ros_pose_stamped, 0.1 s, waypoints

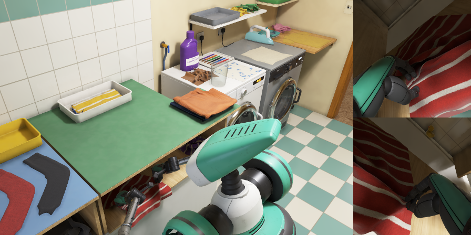R 676 -159 590, 6 2 -100, 100 -4 5, 0, tips 14 38 124, 23 49 125, 6 50 124, -10 43 56, -22 42 51. L 667 68 578, 10 -1 -99, -99 -5 -10, 21, tips 16 -33 122, 23 -68 124, 6 -70 124, -10 -43 57, -22 -42 52. Base. Camera -219 598 1791, 58 -59 -55, -71 -70 0
right_pose: {position: {x: 0.6763, y: -0.1588, z: 0.5897}, orientation: {x: 0.721, y: 0.692, z: 0.025, w: 0.013}}
right_gripper: {position: 0.0000}
right_thumb: {thumb_x: 0.0142, thumb_y: 0.0382, thumb_z: 0.1242}
right_index: {index_x: 0.0228, index_y: 0.0492, index_z: 0.1252}
right_middle: {middle_x: 0.0057, middle_y: 0.0497, middle_z: 0.1244}
right_ring: {ring_x: -0.0100, ring_y: 0.0428, ring_z: 0.0559}
right_little: {little_x: -0.0218, little_y: 0.0416, little_z: 0.0506}
left_pose: {position: {x: 0.6669, y: 0.0683, z: 0.5779}, orientation: {x: -0.723, y: 0.689, z: -0.040, w: 0.033}}
left_gripper: {position: 0.0209}
left_thumb: {thumb_x: 0.0158, thumb_y: -0.0328, thumb_z: 0.1224}
left_index: {index_x: 0.0233, index_y: -0.0678, index_z: 0.1243}
left_middle: {middle_x: 0.0057, middle_y: -0.0697, middle_z: 0.1239}
left_ring: {ring_x: -0.0096, ring_y: -0.0426, ring_z: 0.0567}
left_little: {little_x: -0.0220, little_y: -0.0419, little_z: 0.0515}
base: {forward: 0.0000, left: 0.0000, turn_left: 0.000}

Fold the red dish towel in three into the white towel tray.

right_pose: {position: {x: 0.6762, y: -0.1586, z: 0.5892}, orientation: {x: 0.721, y: 0.692, z: 0.025, w: 0.013}}
right_thumb: {thumb_x: 0.0169, thumb_y: 0.0580, thumb_z: 0.1166}
right_index: {index_x: 0.0205, index_y: 0.0405, index_z: 0.1217}
right_middle: {middle_x: 0.0052, middle_y: 0.0419, middle_z: 0.1201}
right_ring: {ring_x: -0.0101, ring_y: 0.0424, ring_z: 0.0561}
right_little: {little_x: -0.0212, little_y: 0.0412, little_z: 0.0507}
left_pose: {position: {x: 0.6669, y: 0.0683, z: 0.5739}, orientation: {x: -0.723, y: 0.689, z: -0.044, w: 0.036}}
left_gripper: {position: 0.0231}
left_thumb: {thumb_x: 0.0149, thumb_y: -0.0289, thumb_z: 0.1240}
left_index: {index_x: 0.0225, index_y: -0.0685, index_z: 0.1244}
left_middle: {middle_x: 0.0058, middle_y: -0.0706, middle_z: 0.1229}
left_ring: {ring_x: -0.0096, ring_y: -0.0416, ring_z: 0.0587}
left_little: {little_x: -0.0210, little_y: -0.0409, little_z: 0.0535}
base: {forward: 0.0002, left: -0.0002, turn_left: 0.000}
